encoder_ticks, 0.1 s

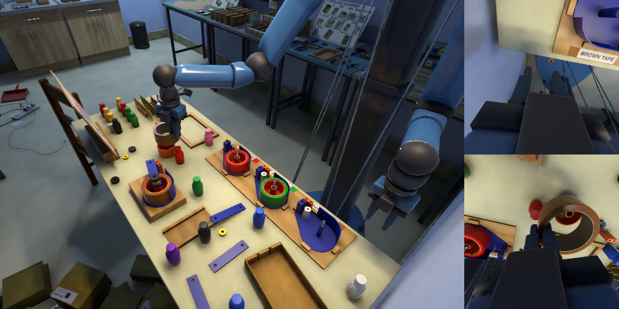R joints 19 26 73 0 -99 -45, 566 -381 120, 0 -1 -100, 44 -90 1, 11. L joints 14 -19 122 0 -103 -13, 309 272 91, 0 0 -100, 1 -100 0, 35. Torso joints 779. Base. Camera 884 355 694, -47 -59 -66, -78 62 0
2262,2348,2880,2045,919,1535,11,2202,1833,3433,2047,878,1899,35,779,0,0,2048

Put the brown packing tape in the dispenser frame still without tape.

2216,2309,2946,2048,891,1684,0,2205,1833,3432,2048,879,1896,35,780,0,0,2048
